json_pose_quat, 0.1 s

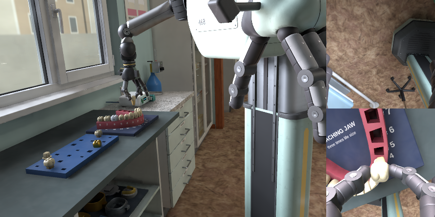R 173 -638 133, -1 -1 -100, -93 -36 1, 19, tips 0 -20 145, 23 78 145, 0 17 146, -23 77 145. L 353 433 312, 0 0 -100, 0 -100 0, 126, tips 0 76 145, 23 -74 147, 0 -74 147, -23 -74 147. Base. Camera 613 668 403, -41 -88 -24, -90 43 -7
{"right": {"position": [0.173, -0.638, 0.133], "rotation": [0.007, 0.825, -0.565, -0.001], "gripper": 0.019, "thumb": [0.000, -0.020, 0.145], "index": [0.023, 0.078, 0.145], "middle": [0.000, 0.017, 0.146], "ring": [-0.023, 0.077, 0.145]}, "left": {"position": [0.353, 0.433, 0.312], "rotation": [0.000, 1.000, 0.000, -0.001], "gripper": 0.126, "thumb": [0.000, 0.076, 0.145], "index": [0.023, -0.074, 0.147], "middle": [0.000, -0.074, 0.147], "ring": [-0.023, -0.074, 0.147]}, "base": [0.000, 0.000, 0.000]}

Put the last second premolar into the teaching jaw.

{"right": {"position": [0.173, -0.638, 0.131], "gripper": 0.004, "thumb": [0.000, -0.013, 0.142], "index": [0.023, 0.077, 0.145], "middle": [0.000, 0.005, 0.142], "ring": [-0.023, 0.078, 0.145]}, "left": {"position": [0.353, 0.433, 0.313]}}
